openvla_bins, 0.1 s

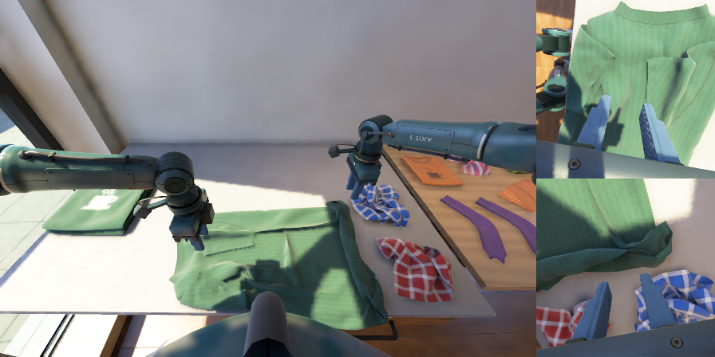R 262 38 634, 0 75 66, 0 -66 75, 33. L -164 147 504, 1 75 66, -1 -66 75, 33. Base. Head 0 41. Camera 1406, 0 -75 -66

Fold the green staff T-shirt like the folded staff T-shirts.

128 128 128 128 128 128 76 128 128 128 128 128 128 75 128 135 128 128 128
